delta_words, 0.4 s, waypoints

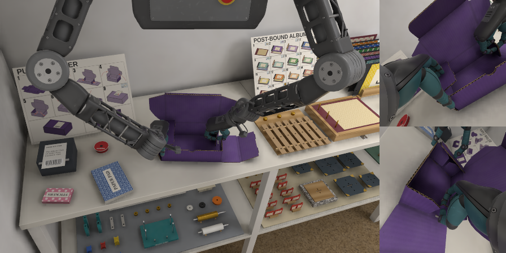R 125 879 924, 5 97 23, -98 0 20, 0, tips 16 34 107, 21 48 107, 7 46 60, -10 43 56. L -74 826 860, 3 92 38, -6 38 -92, 78, tips 15 8 124, 20 -85 125, 4 -84 126, -13 -84 122. Base. Camera 908, 2 66 75, 100 -3 0

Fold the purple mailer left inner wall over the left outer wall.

R down 2 away 1 tipnear 1t503507496i500497498m499499503r500500500 L right 4 down 8 away 5 cw 4 close 23t500483502i500501500m500496500r500498500 B500500500
